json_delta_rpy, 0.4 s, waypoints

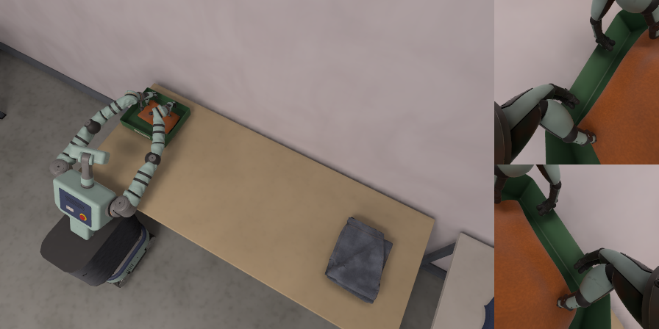R 861 -68 856, 18 -4 -98, 96 21 17, 56, tips 12 5 105, 18 74 105, 4 74 105. L 862 90 857, 18 6 -98, -96 24 -16, 57, tips 12 -5 105, 18 -74 105, 4 -74 105. Base. Camera -53 -1105 2741, 39 20 -90, 49 -87 2

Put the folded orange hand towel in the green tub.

{"right": {"position": {"x": -21.1, "y": -5.0, "z": 54.5}, "rotation": {"roll": 2.3, "pitch": -1.1, "yaw": 0.5}, "grip": 0.74, "thumb": {"thumb_x": 0.1, "thumb_y": -2.1, "thumb_z": -0.1}, "index": {"index_x": 0.0, "index_y": 1.6, "index_z": -0.1}, "middle": {"middle_x": 0.0, "middle_y": 1.7, "middle_z": -0.1}}, "left": {"position": {"x": -21.5, "y": 5.4, "z": 53.0}, "rotation": {"roll": -2.6, "pitch": -1.3, "yaw": -0.5}, "grip": 0.75, "thumb": {"thumb_x": 0.1, "thumb_y": 2.1, "thumb_z": -0.1}, "index": {"index_x": 0.0, "index_y": -1.6, "index_z": -0.1}, "middle": {"middle_x": 0.0, "middle_y": -1.7, "middle_z": -0.1}}, "base": {"forward": 0.0, "left": 0.1, "turn_left": 0.0}}
